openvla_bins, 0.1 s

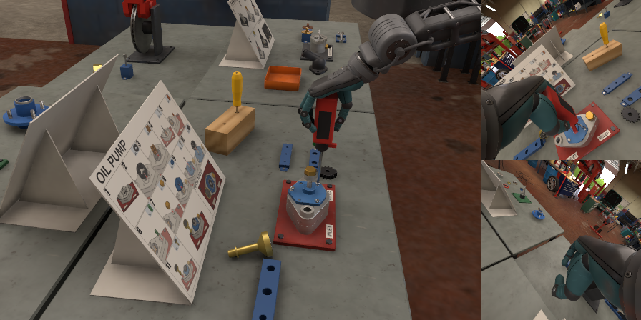R -65 -665 1623, -2 86 52, -98 9 -19, 13, tips 17 27 107, 17 67 108, 6 43 74, -10 41 66. L 181 -78 978, -1 86 51, 97 14 -22, 36, tips 14 -22 124, 20 -73 125, 5 -73 125, -13 -67 121. Base. Camera 655, 1 -86 -52

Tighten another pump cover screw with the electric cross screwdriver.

128 128 128 128 128 128 33 128 128 128 128 128 128 128 128 128 128 128 128 128 128 128 128 128 128 54 128 128 128 128 128 128 128 128 128 128 128 128 128 128 128
